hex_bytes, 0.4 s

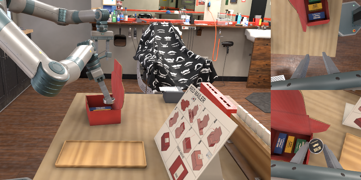R -116 445 1233, 36 93 10, 26 0 -96, 56. L -193 337 1650, 0 100 0, -97 0 -25, 50. Base. Camera 594, 1 31 95, 100 -3 0

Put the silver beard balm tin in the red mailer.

7365219058008008009997F58018028008008009C5800800800
